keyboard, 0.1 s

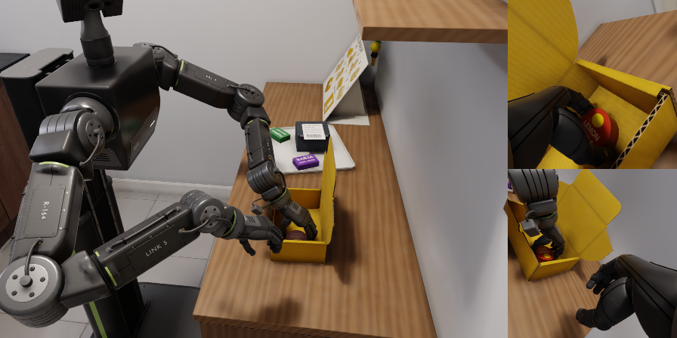R 4 639 635, 16 99 7, 91 -17 38, 30, tips 12 18 104, 17 60 105, 3 61 105, -10 61 102, -23 62 92. L 101 780 805, 0 100 0, -94 0 35, 52, tips 12 -7 105, 18 -72 105, 3 -73 105, -11 -66 102, -23 -68 91. Base. Camera 801, -1 56 83, 100 2 0

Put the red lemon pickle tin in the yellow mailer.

L> z2 ring 0 -1 0 little 0 -1 0
